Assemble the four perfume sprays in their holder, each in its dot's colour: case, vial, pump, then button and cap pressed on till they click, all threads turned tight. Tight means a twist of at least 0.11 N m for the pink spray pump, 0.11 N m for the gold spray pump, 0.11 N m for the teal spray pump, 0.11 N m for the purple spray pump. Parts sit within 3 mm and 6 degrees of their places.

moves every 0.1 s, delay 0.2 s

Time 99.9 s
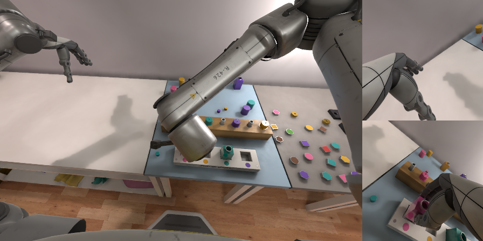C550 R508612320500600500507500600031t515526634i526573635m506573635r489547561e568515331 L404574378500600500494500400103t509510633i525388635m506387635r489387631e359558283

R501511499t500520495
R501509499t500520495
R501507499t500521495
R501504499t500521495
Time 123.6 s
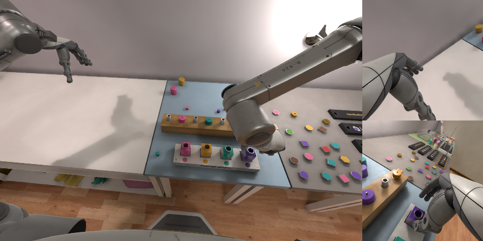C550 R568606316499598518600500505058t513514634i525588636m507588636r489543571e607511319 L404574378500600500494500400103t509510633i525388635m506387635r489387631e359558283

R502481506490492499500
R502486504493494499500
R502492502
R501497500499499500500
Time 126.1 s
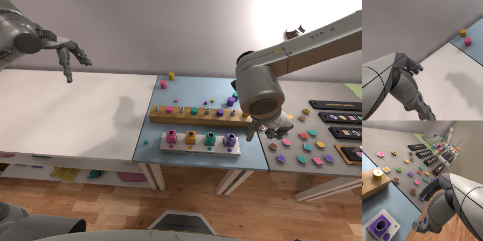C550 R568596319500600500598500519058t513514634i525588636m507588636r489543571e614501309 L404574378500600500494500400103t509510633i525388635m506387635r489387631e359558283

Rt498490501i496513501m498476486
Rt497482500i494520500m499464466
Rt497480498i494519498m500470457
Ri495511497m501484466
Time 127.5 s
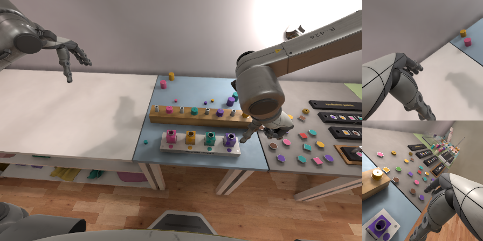C550 R568596319500600500598500519073t509490633i517612634m506547581r489543571e614501310 L404574378500600500494500400103t509510633i525388635m506387635r489387631e359558283

R498505522500487500500t502510501i500488501
R497507528501483500500t501510500i500489500
R496508533501479500500t501509499i500492499 L501499499
R496508536501477500500t502509500i500491500
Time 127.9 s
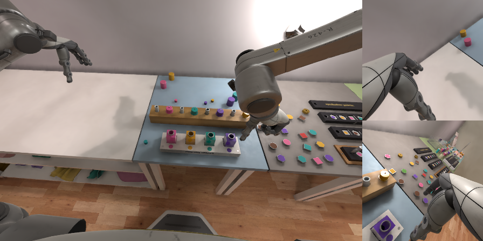C550 R568597324500600499596500529061t510497634i516602636m506547581r489543571e614502310 L404574378500600500494500400103t509510633i525388635m506387635r489387631e359558283

R496508538501476500500t502510500i500490500e502503500
R496509538501477500500t502511500i500490500e501503501
R496508538501477500500t502510500i500489500
R495508537501477501500t502510500i500490500
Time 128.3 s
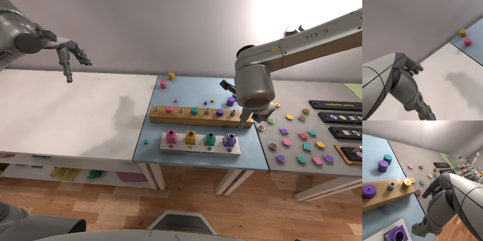C550 R565601339500600499582500557043t512509634i516590636m506547581r489543571e614504311 L404574378500600500494500400103t509510633i525388635m506387635r489387631e359558283

R496508535501477501500t501508500i500495500
R497508533501479501500t499498500i500497500
R498506526501484501500t500504499i501490498m500500498r500500499
R498503519501488501500t500499500i500498500m500501500r500500501
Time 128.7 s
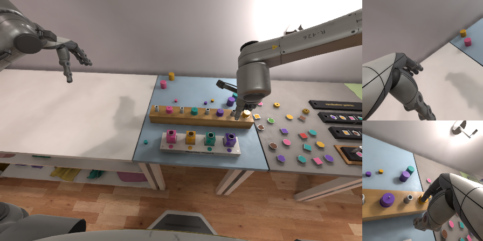C550 R563605354500600499560501580025t514521634i516579636m507547580r489543571e616506311 L404574378500600500494500400103t509510633i525388635m506387635r489387631e359558283

R499501509501493501500t501504500
R500500503t500502500i499500500m500500501r500500501
Rt501510499i501490498m500500498r500501497
R501499499501500500500t500501500i500501500m500499500r500500499
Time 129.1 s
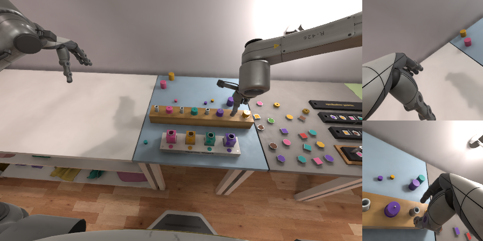C550 R562607363500600499544501590023t514522634i517576635m507547580r489543572e617508311 L404574378500600500494500400103t509510633i525388635m506387635r489387631e359558283

Rt500500501m500500501
Rr500500502
Rr500500501
hold
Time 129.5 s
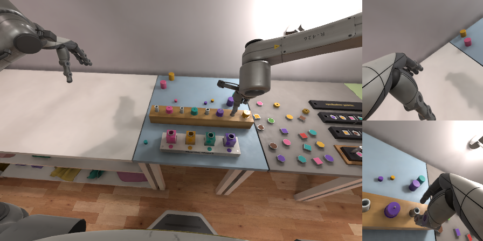C550 R562607363500600500544500590018t515526634i517575635m507547580r489543570e617508311 L404574378500600500494500400103t509510633i525388635m506387635r489387631e359558283

R501503499t501505500i500496500
R501510499t501507500i499495500
R501514499i500495500
R501513499t501505500i500495500
R501509499t501505500i500494500
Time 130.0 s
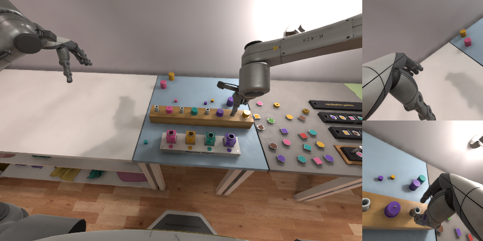C550 R562609363500600500544500590015t515529635i517574636m507547580r489543571e617509312 L404574378500600500494500400103t509510633i525388635m506387635r489387631e359558283

Rt501505500i500495500
Rt501505500i501494500
Rt501505500i501494500
Rt500503499i500496499m500500499
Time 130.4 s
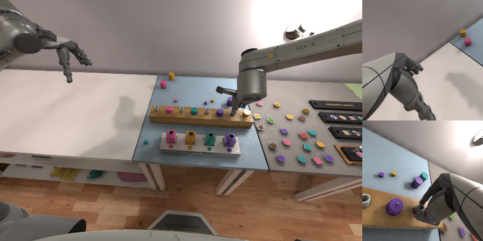C550 R562613363500600500544500590006t516535635i516568636m507547580r489543571e617512313 L404574378500600500494500400103t509510633i525388635m506387635r489387631e359558283

Rt501508497i501492497m500500497r500500498
R500498499t501512495i502488495m500500496r500500497
R500490499t501512496i502489496r500500497
R501480498t501512497i502489497m500500497r500500497e500487494
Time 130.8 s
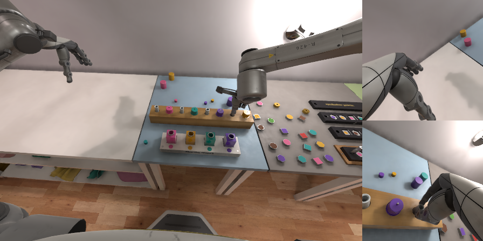C550 R562613363500600500544500590004t516536635i517566636m507547579r489543571e617512313 L404574378500600500494500400103t509510633i525388635m506387635r489387631e359558283

R501472498t501512497m500500497r500500497
R500468497t501512497m500500497r500500497
R497468487t501511496i501488496m500500497r500500497
R493470473
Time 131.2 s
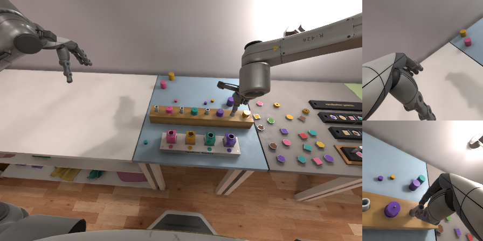C550 R562606363500600500544500590003t516537634i518565636m507547575r489543567e617507310 L404574378500600500494500400103t509510633i525388635m506387635r489387631e359558283

R489474458t501511497m500500497r500501497
R486479450e496482490
R485486447t501511497m500500497r500501498e492484495
R485493449e488488501
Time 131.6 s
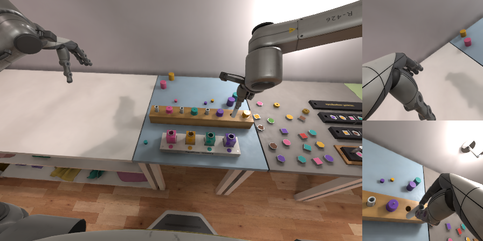C550 R559594353500600501544499590003t516537634i517565636m507547572r489544564e619500305 L404574378500600500494500400103t509510633i525388635m506387635r489387631e359558283

R488499458t501512496m500501497r500501498e488493505
R492502470e489497507
R496502484
R500501493
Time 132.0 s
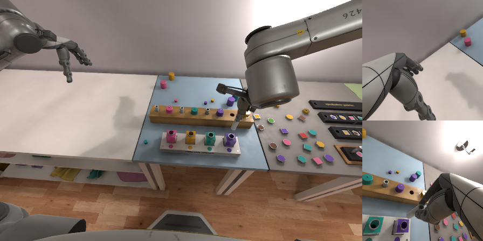C550 R553590334500600501544499590003t516537634i517565635m507548569r489545561e615494304 L404574379500600500494500400103t509510633i525388635m506387635r489387631e359558283

R501501498t501511496r499501500
hold
hold
Rt501511497
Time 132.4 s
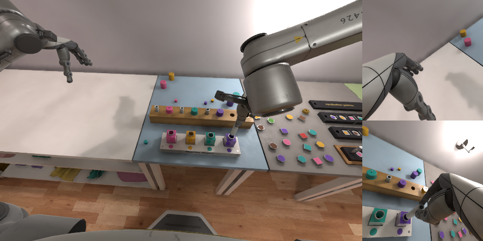C550 R552591330500600500544500590003t516537634i517565635m507548568r489546560e614494305 L404574378500600500494500400103t509510633i525388635m506387635r489387631e359558283

R501502499
R501508500
R501512500
R501512500
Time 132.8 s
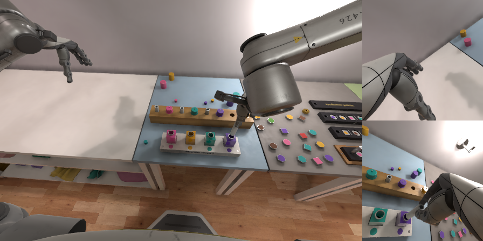C550 R552591330500600500544500590003t516537634i517565635m507548568r488546560e614494305 L404574378500600500494500400103t509510633i525388635m506387635r489387631e359558283

R501514499
R501519498
R501525497
R501528498
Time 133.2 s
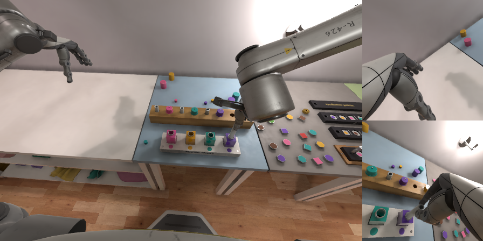C550 R553597331500600500544500590003t516537634i517565635m507548568r488546560e612498308 L404574378500600500494500400103t509510633i525388635m506387635r489387631e359558283

R501526498e491518515
R501520498
R500512498
hold
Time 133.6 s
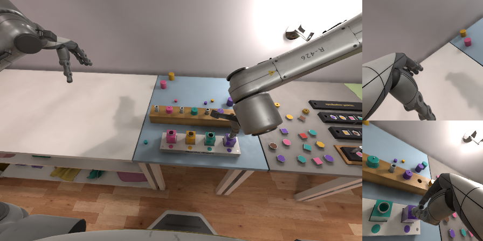C550 R553608330500600500544500590003t516537634i517565635m507548568r488546560e609505315 L404574378500600500494500400103t509510633i525388635m506387635r489387631e359558283

hold
hold
hold
Rt501509498i502492498
Rt500503499i500497499
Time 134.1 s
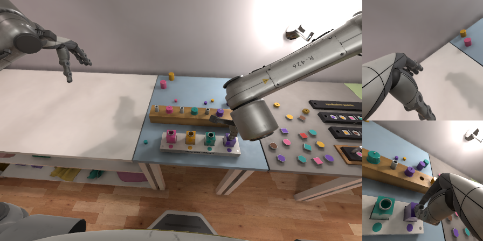C550 R552611330500600500544500590003t516537634i517565635m507548568r488546560e608507317 L404574378500600500494500400103t509510633i525388635m506387635r489387631e359558283

R501499499500499500500t500499500i500501500
hold
Rt500499500i500501500
hold
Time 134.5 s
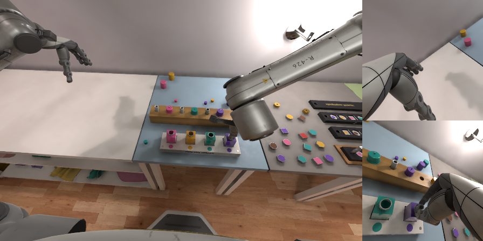C550 R552611330500600500544500590005t516536634i517566636m507548568r488546560e608507317 L404574378500600500494500400103t509510633i525388635m506387635r489387631e359558283

R501498499500499500500t500497500i500503500
R500496500t499494500i499506500m500499503r500499503
R499490503500499500500t498491500i499509500m500499505r500499506
R496486508500498500500m500497506
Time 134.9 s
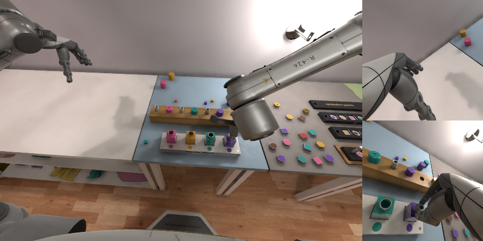C550 R553610330500600500543500590007t516534634i517568636m507548568r488546560e608507316 L404574378500600500494500400103t509510633i525388635m506387635r489387631e359558283

R488487521500496500500t499495500m500499507r501499506
R481491535500495500500m500500505r501499505
R476495546500494501500m500501505r501498504
R474498549500493501500r500499503e483503511
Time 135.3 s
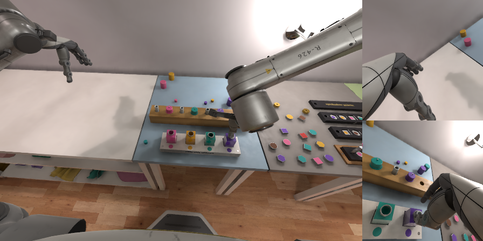C550 R550606334500600500540500592019t514526634i516576636m507546574r489545567e608504315 L404574378500600500494500400103t509510633i525388635m506387635r489387631e359558283

R475501548501492501500
R476502544501493500500m500501502
R481504535501495501500
R487504525501496501500
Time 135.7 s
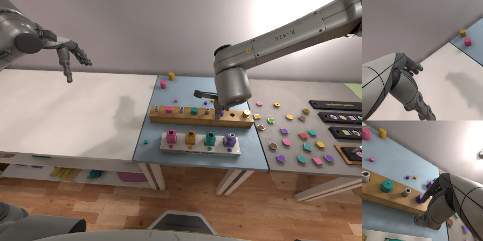C550 R539605353500600499531501595021t514525634i516577636m507547579r489543571e602505318 L404574378500600500494500400103t509510633i525388635m506387635r489387631e359558283

R494503513
hold
hold
hold
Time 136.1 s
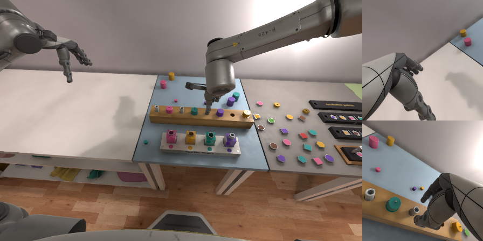C550 R533607364500600499526501597021t514525634i516577636m507547580r489543571e597508322 L404574378500600500494500400103t509510633i525388635m506387635r489387631e359558283

hold
R501506499t500503500i500497500
R501512499t501506500i500494500
R501514499i500494500
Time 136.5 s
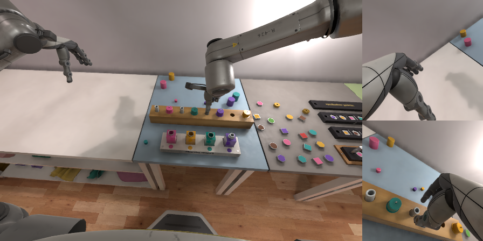C550 R533607365500600500525500597021t514525634i516577636m507547580r489543571e597508322 L404574378500600500494500400103t509510633i525388635m506387635r489387631e359558283

R501511499t501505500i501493500
R501506499t501504500i501493500
R501502499t501504500i501494500
Rt501504500i501494500
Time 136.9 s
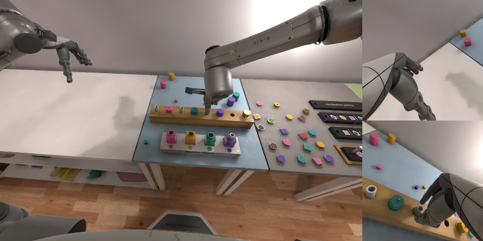C550 R533612365500600500525500597012t515531634i516571636m507547580r489543571e596511324 L404574378500600500494500400103t509510633i525388635m506387635r489387631e359558283

Rt501505500i501494500
Rt500501500i500497500
Rt500505499i500494498m500500499r500500499
R501494499t501509497i501490496m500500496r500500497
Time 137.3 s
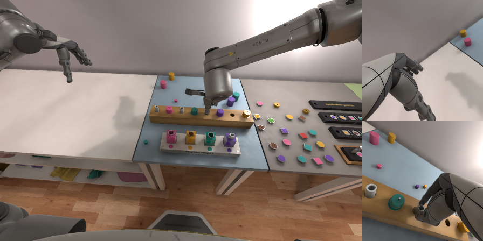C550 R533613365500600500525500597005t516534635i517564636m507547580r489543571e596512324 L404574378500600500494500400103t509510633i525388635m506387635r489387631e359558283

R501485499t501513496i502488495
R501476499t501512496i502489496m500500497r500500497
R501470498t501513496i502488496m500500497r500500497
R500467491t501513496m500500497r500500497e503479489
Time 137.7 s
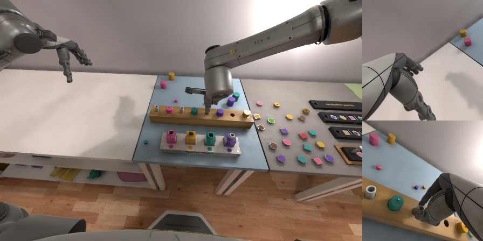C550 R533610365500600500526500597004t516535634i517562635m507548577r489543569e597510323 L404574378500600500494500400103t509510633i525388635m506387635r489387631e359558283

R500468480t501512496m500500497r500500497
R500472466t501512497m500500497r500501497
R500477453t501512497m500500497r500501497
R500482446t501512497m500500497r500501497
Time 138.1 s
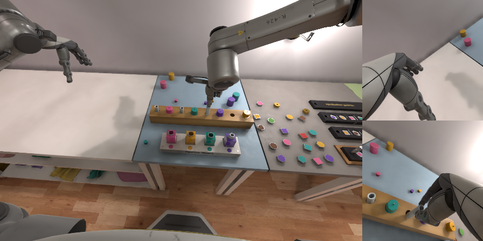C550 R533598361500600500526500597003t516536634i517563636m507548574r489544565e599502318 L404574378500600500494500400103t509510633i525388635m506387635r489387631e359558283

R499489445t501512496m500500497e496484492
R499496453t501512496m500500497r500501498e492488496
R500501463t501512496m500501497
R501503476t501512497r500502499
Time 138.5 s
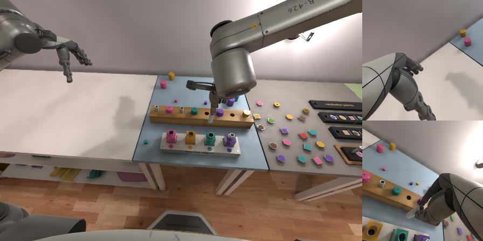C550 R533590342499600501525500597004t516535634i517563636m507548570r489545562e600494314 L404574378500600500494500400103t509510633i525388635m506387635r489387631e359558283

R501501489t501512497
Rt501512497
Rt501513496
Rt501513496
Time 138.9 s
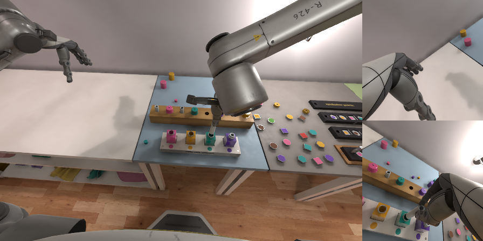C550 R533591331500600500526500597004t516535634i517563636m507549567r489547560e598492313 L404574378500600500494500400103t509510633i525388635m506387635r489387631e359558283

R501503499t501512496
R501509499t501512497
R501512499t500512497
R500512499t500512497
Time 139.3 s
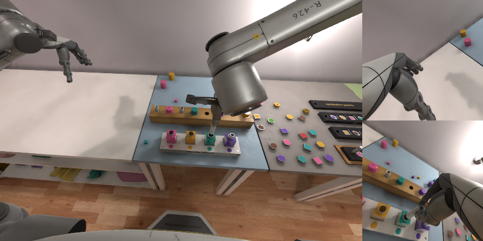C550 R533591331500600500526500597004t516536634i517563636m507549567r489547560e598492314 L404574378500600500494500400103t509510633i525388635m506387635r489387631e359558283

R501514499t500513496
R501520499t500513496
R501525499t500512496
R501528500t500512496
